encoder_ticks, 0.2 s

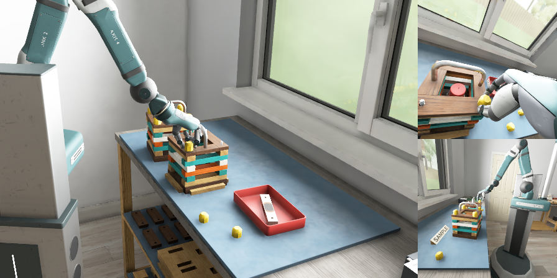R joints 73 12 143 -17 24, 212 -405 175, 27 -5 -96, -3 -100 5, 10, tips 13 29 124, 17 65 125, 6 43 69. Torso joints 663. Base. Camera -1036 -506 714, 92 3 -38, 4 -100 3
2880,2184,3671,1856,2318,10,13,29,124,17,65,125,6,43,69,663,0,0,2048

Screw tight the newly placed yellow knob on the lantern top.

2876,2181,3657,1885,2253,12,15,28,124,17,65,125,6,43,70,663,0,0,2048
